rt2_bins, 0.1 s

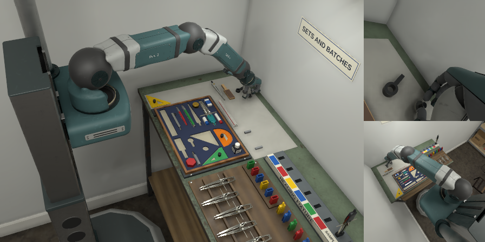R 755 201 828, 0 -2 -100, 96 28 0, 8, tips 18 31 106, 18 63 108, 6 44 75. Base. Camera -33 -840 1893, 29 66 -70, 93 -38 3

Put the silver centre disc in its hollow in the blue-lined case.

0 128 128 128 128 128 128 234 128 128 128 128 128 128 128 128 128 128 128 128
